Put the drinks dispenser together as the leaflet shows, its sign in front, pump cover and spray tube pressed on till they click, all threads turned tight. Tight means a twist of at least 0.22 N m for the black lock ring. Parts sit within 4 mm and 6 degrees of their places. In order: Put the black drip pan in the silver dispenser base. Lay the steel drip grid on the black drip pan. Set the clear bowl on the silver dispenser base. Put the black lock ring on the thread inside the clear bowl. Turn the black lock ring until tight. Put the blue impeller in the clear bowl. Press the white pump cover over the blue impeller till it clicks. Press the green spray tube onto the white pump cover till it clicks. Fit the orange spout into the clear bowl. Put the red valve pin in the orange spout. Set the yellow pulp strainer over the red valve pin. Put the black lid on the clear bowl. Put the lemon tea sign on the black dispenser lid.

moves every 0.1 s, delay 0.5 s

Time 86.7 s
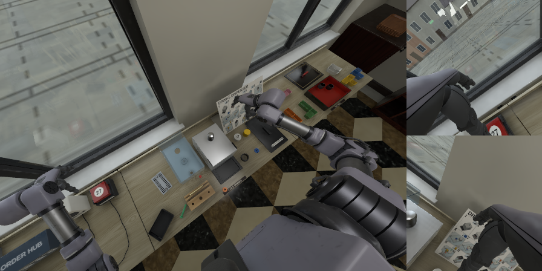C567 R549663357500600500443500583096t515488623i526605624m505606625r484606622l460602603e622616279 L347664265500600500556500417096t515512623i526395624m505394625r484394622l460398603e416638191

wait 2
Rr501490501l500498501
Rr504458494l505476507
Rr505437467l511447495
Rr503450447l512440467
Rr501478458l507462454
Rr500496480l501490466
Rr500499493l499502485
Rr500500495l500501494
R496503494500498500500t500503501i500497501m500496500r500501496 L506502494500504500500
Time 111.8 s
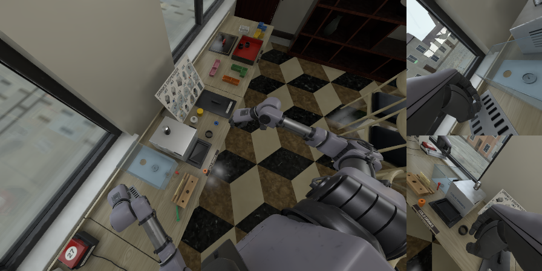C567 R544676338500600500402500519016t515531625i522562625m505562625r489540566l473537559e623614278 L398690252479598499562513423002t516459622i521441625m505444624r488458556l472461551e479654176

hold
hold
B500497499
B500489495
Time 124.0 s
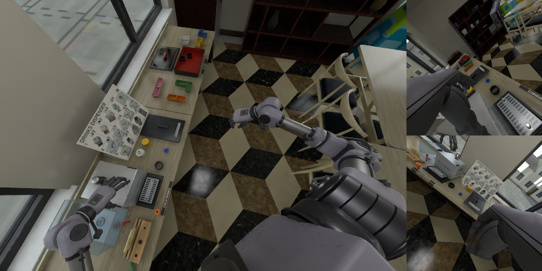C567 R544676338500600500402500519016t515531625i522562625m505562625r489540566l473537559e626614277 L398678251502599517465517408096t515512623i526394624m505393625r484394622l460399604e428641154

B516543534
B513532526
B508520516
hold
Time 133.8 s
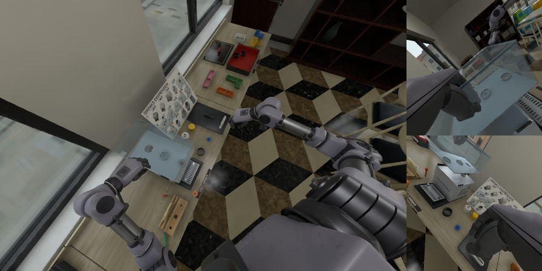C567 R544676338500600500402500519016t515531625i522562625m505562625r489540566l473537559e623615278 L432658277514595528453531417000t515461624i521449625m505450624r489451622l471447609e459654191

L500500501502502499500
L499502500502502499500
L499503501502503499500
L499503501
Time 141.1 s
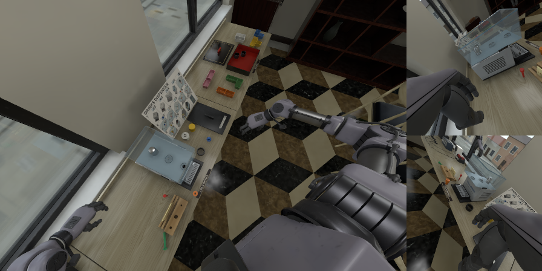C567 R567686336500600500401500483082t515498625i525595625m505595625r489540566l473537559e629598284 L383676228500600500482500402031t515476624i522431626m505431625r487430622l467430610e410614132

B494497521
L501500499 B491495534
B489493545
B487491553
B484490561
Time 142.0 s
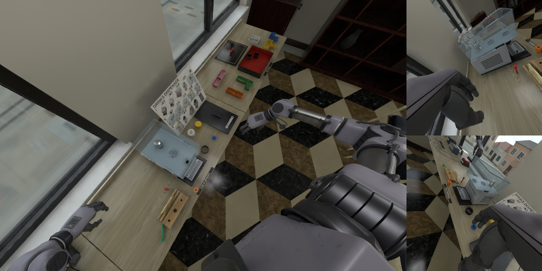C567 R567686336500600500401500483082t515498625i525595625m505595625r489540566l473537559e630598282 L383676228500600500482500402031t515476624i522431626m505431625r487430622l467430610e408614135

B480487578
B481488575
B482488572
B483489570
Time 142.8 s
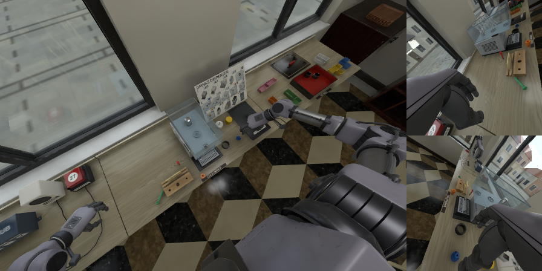C567 R567686336500600500401500483082t515498625i525595625m505595625r489540566l473537559e630598281 L383676228500600500482500402031t515476624i522431626m505431625r487430622l467430610e407614136

B495497521
B497498510
hold
hold
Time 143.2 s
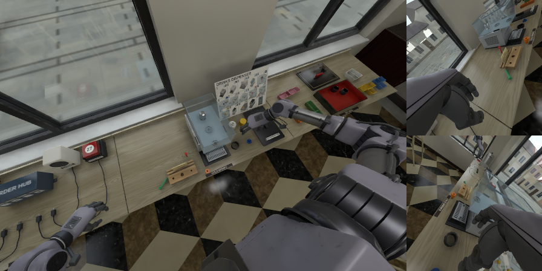C567 R567686336500600500401500483082t515498625i525595625m505595625r489540566l473537559e630598282 L383676228500600500482500402031t515476624i522431626m505431625r487430622l467430610e408613134

hold
hold
hold
R500519500501509500500
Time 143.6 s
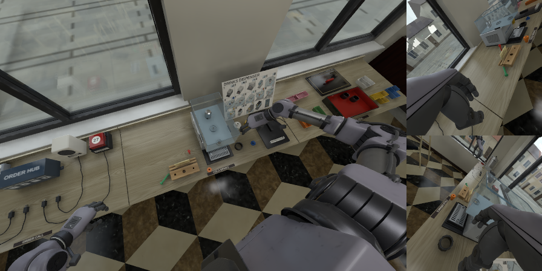C567 R567686336500600500401500483082t515498625i525595625m505595625r489540566l473537559e629598284 L383676228500600500482500402031t515476624i522431626m505431625r487430622l467430610e410614132

R500539500501518499500
R496554494501525499500
R492558491501528500500
R488553487501526500500
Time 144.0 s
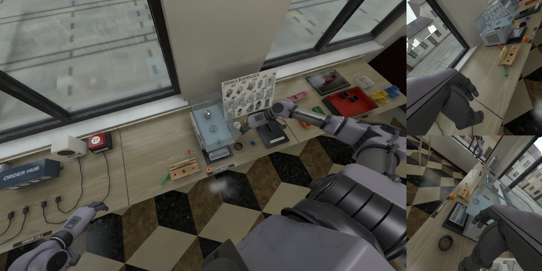C567 R567686336500600500401500483082t515498625i525595625m505595625r489540566l473537559e629598284 L383676228500600500482500402031t515476624i522431626m505431625r487430622l467430610e410614132

R486546485500523500500
R486535486500517501500
R489525489500512501500
R494512494500507500500
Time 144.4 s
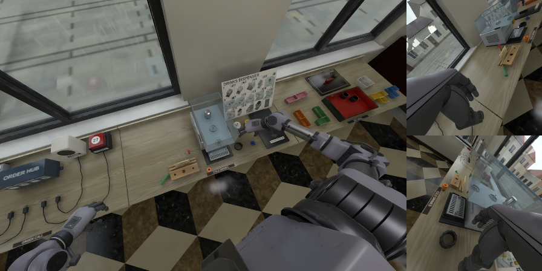C567 R566703335501600501401501511082t515498625i525595625m505595625r489540566l473537559e626614274 L383676228500600500482500402031t515476624i522431626m505431625r487430622l467430610e410614132

hold
hold
R500500500
R500498500
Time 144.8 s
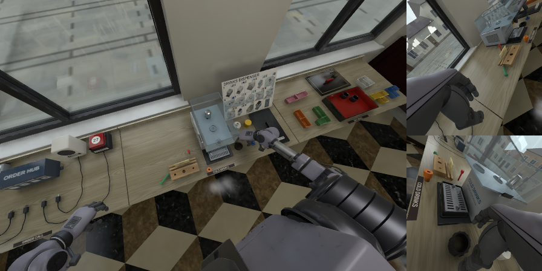C567 R560721329500600500408500540082t515498625i525595625m505595625r489540566l473537559e614633258 L383676228500600500482500402031t515476624i522431626m505431625r487430622l467430610e410614132

R500488500
R501476500
R501463501
R502456502
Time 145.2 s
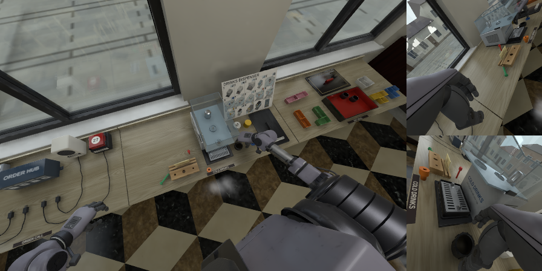C567 R559722328500600500410500544082t515498625i525595625m505595625r489540566l473537559e612636254 L383676228500600500482500402031t515476624i522431626m505431625r487430622l467430610e410614132

R506462510501500498500
R512477520502499496500
R517502530502497494500
R518522536502496494500
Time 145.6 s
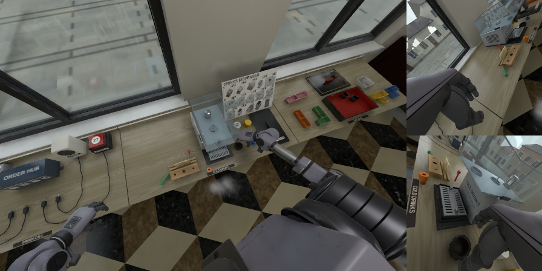C567 R560715328500600500410500544082t515498625i525595625m505595625r489540566l473537559e615633255 L383676228500600500482500402031t515476624i522431626m505431625r487430622l467430610e410614132

R510534536500493496500
R499537532498490499500
R485531524498488503500
R476524515498488505500
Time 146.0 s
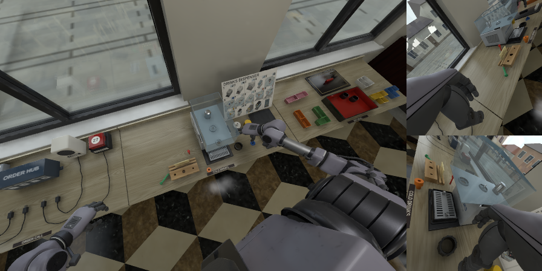C567 R563702334504600502410503543082t515498625i525595625m505595625r489540566l473537559e626620262 L383676228500600500482500402031t515476624i522431626m505431625r487430622l467430610e410614132

R477515507499490505500
R481509504499493504500
R490504502
hold
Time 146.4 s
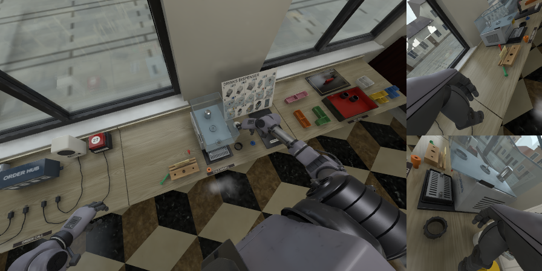C567 R566716349507600502405507532082t515498625i525595625m505595625r489540566l473537559e610632270 L383676228500600500482500402031t515476624i522431626m505431625r487430622l467430610e410614132

R501501500500500500500
hold
hold
R513497495
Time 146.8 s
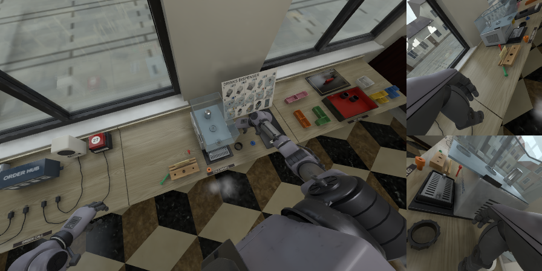C567 R557722352500600500402500519082t515498625i525595625m505595625r489540566l473537559e595639278 L383676228500600500482500402031t515476624i522431626m505431625r487430622l467430610e410614132

R527494489
R541492483
R542490477
R518491467
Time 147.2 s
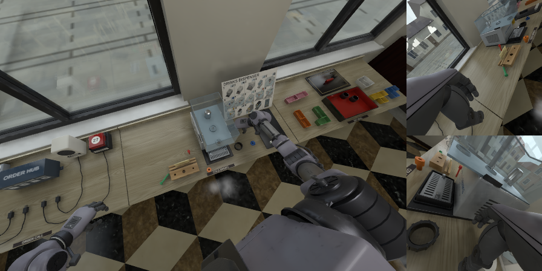C567 R557723352500600500402500519082t515498625i525595625m505595625r489540566l473537559e594639279 L383676228500600500482500402031t515476624i522431626m505431625r487430622l467430610e410614132

R489494460
R470499461
R467502471
R477509484
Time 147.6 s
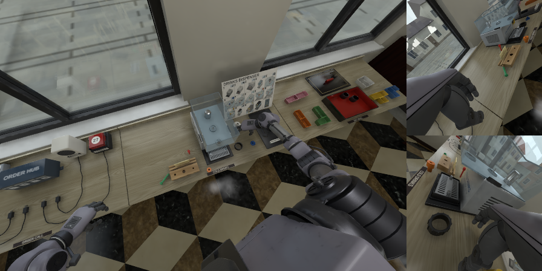C567 R569720346500600500402500519082t515498625i525595625m505595625r489540566l473537559e604635276 L383676228500600500482500402031t515476624i522431626m505431625r487430622l467430610e410614132

R489515493
R496512498
hold
hold
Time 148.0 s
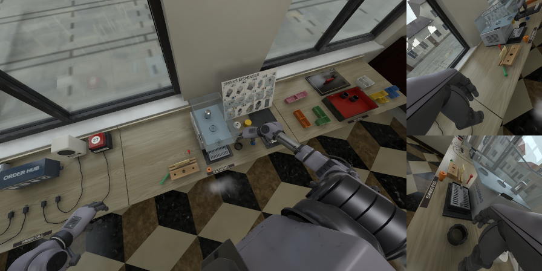C567 R564718331500600500402500519082t515498625i525595625m505595625r489540566l473537559e616629265 L383676228500600500482500402031t515476624i522431626m505431625r487430622l467430610e410614132

hold
hold
hold
R500513500t500502500i500496500m500497500
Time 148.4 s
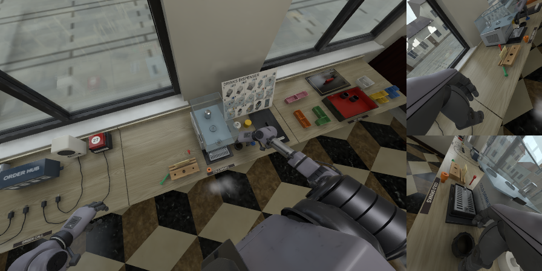C567 R560722328500600500402500519082t515498625i525595625m505595625r489540566l473537559e611635260 L383676228500600500482500402031t515476624i522431626m505431625r487430622l467430610e410614132

R500525500500499500500t500503500i500495500m500495500
R499525500t500503500i500495500
R500517500t500503500i500495500m500495500
R501509500t500503500i500495500m500495500
R500503500t500503500i500495500m500495500
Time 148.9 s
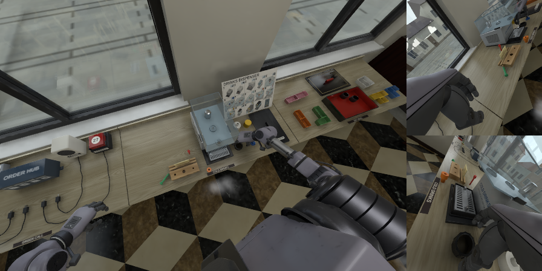C567 R560723328500600500402500519082t515498625i525595625m505595625r489540566l473537559e611636260 L383676228500600500482500402031t515476624i522431626m505431625r487430622l467430610e410614132

Rt500503500i500495500m500495500
Rt500503500i500495500m500495500
Rt500503500i500495500m500495500
Rt500503500i500495500m500495500
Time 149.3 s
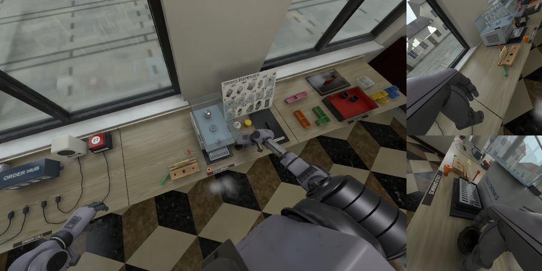C567 R560732328500600500402500518071t515502625i524588625m505589625r489540566l473537559e604640261 L383676228500600500482500402031t515476624i522431626m505431625r487430622l467430610e410614132

Rt500503500i500495500m500495500
Rt500503500i500495500m500495500
Rt500503500i500495500m500495500
Rt500499500i500501500m500495500
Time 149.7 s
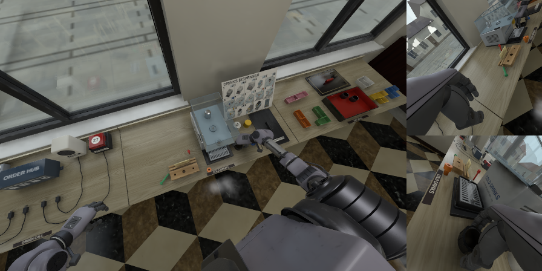C567 R560732328500600500402500518061t515506625i524582625m505582625r489540566l473537559e603641261 L383676228500600500482500402031t515476624i522431626m505431625r487430622l467430610e410614132

Rt500504500i500498500m500498499
Rt500514499i500494499m500495498r500501498l500500498
Rt501523497i499490498m500492497r500500497
Rt501523497i499490498m500491497r500500497l500500497
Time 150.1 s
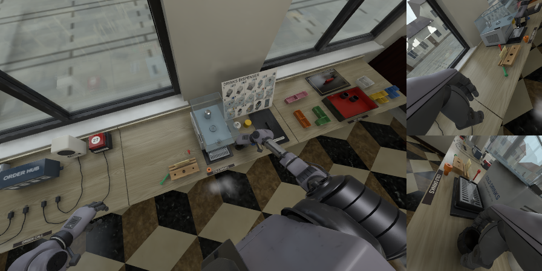C567 R560732328500600500402500518054t515508625i523577625m505577626r489540566l473537559e603641261 L383676228500600500482500402031t515476624i522431626m505431625r487430622l467430610e410614132

R500498500t502523497i499487498m500488497r500500497
R501487503r500500497l500500498
R503473508r500500497l500500498
R507459516500499500500t502523497r500501497l500500498
R509451523
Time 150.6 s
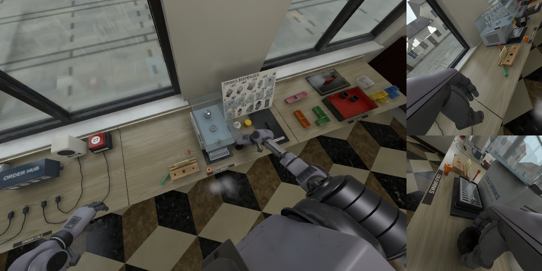C567 R560732328500600500402500518051t515510625i523575625m505575625r489540564l473537558e603641261 L383676228500600500482500402031t515476624i522431626m505431625r487430622l467430610e410614132

R510447527500499500500r500501497l500501498
R510446528500498500500
R511446527
R511447527499499501500r500501499l500501499
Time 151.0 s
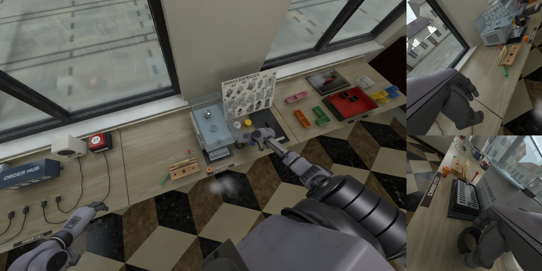C567 R560727329500600500402500518050t515510625i523575625m505575625r489540560l473537555e607638262 L383676228500600500482500402031t515476624i522431626m505431625r487430622l467430610e410614132

R511446527499498501500
R510446528
R510448527500499500500r500501500l500501499
R510448527500499500500
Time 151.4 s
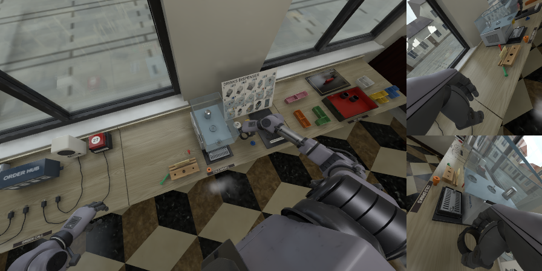C567 R565705340501600501401501516050t515510625i523575625m505575625r488541557l473538553e620623272 L383676228500600500482500402031t515476624i522431626m505431625r487430622l467430610e410614132

R508445528500498500500
R503446528500497500500
R489451523499495501500
R475457519499493501500
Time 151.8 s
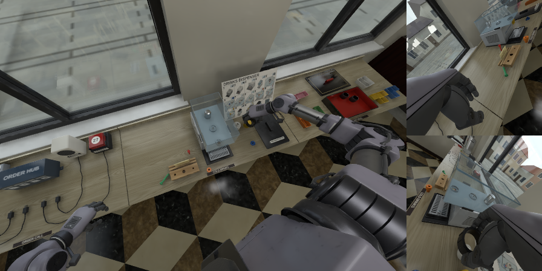C567 R569681352500600500401500514050t515510625i523575625m505575625r488542556l472539552e627599286 L383676228500600500482500402031t515476624i522431626m505431625r487430622l467430610e410614132

R459471513499491500500
R445482507500490500500
R437492501500489500500
R438498498500489500500
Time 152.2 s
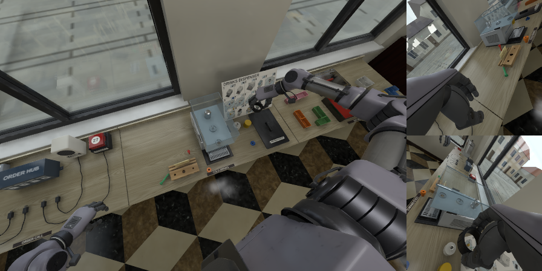C567 R572658364500600500401500511050t515510625i523575625m505575625r488543556l472540551e627581294 L383676228500600500482500402031t515476624i522431626m505431625r487430622l467430610e410614132

R436500497500489500500
R437500497500490500500
R437502496499490500500
R440505497499490500500
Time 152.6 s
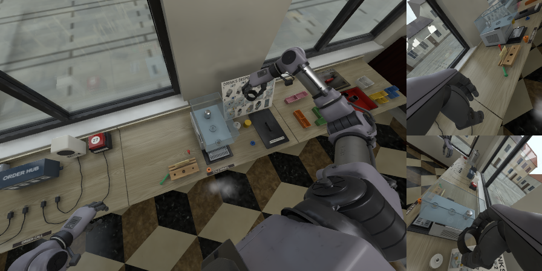C567 R556644370499600499400499498050t515510625i523575625m505575625r488543556l472540551e613605300 L383676228500600500482500402031t515476624i522431626m505431625r487430622l467430610e410614132

R445518497500490500500
R455532497500492500500
R470545497500495500500
R485549499501498500500
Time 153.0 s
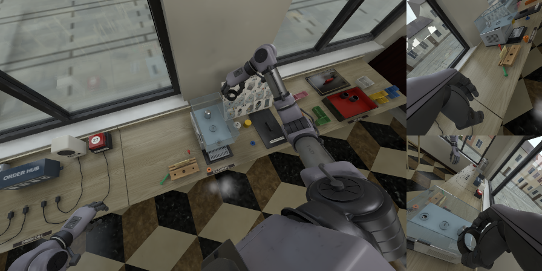C567 R530644369499600499402499482050t515510625i523575625m505575625r488543556l472540551e583622307 L383676228500600500482500402031t515476624i522431626m505431625r487430622l467430610e410614132

R495544500t503523497
R500533500
R501525500
R501519500
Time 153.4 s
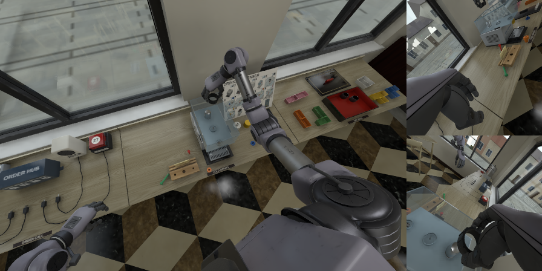C567 R507651367499600497405498469050t515510625i523575625m505575625r488543556l472540551e555626307 L383676228500600500482500402031t515476624i522431626m505431625r487430622l467430610e410614132

R500511500
hold
hold
hold
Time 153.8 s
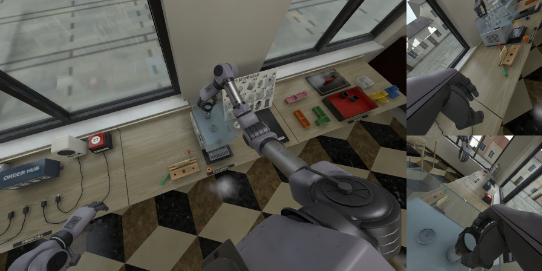C567 R502669367499600498406499467050t516510625i523575626m505575625r488543556l472540551e550629304 L383676228500600500482500402031t515476624i522431626m505431625r487430622l467430610e410614132

R502506501500498499500
R503513502500496499500
R501517501500494500500
R500519500500493500500
